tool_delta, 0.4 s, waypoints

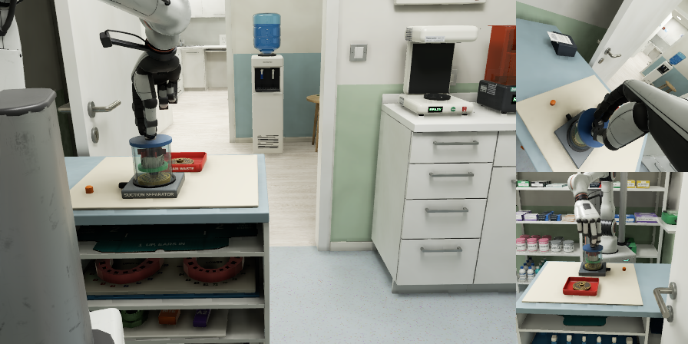R -260 234 1021, -2 100 -2, -40 0 92, 22, tips 23 44 176, 35 85 178, 9 89 178, -14 61 79, -31 59 72. Base. Camera 397, 0 32 95, 100 1 0

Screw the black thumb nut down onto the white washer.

R500500498500500500516t499493500i500511500m500507500r500497503l500499503 B500500500
